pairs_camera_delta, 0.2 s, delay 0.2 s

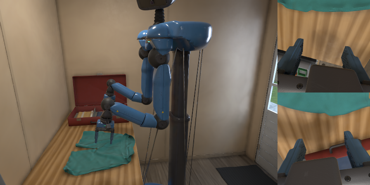R -262 139 1563, -15 96 25, -98 -11 -15, 75. L -203 280 1057, -15 96 25, 98 11 15, 75. Base. Camera 785, -2 -96 -27

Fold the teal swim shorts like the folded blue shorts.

R: position x=+53 y=+55 z=-22 rotation rx=+0.3 ry=+0.6 rz=-2.4 | L: position x=+43 y=+32 z=+54 rotation rx=+0.5 ry=+1.1 rz=-2.4 | base forward=+0 left=+0 turn_left=+0.0
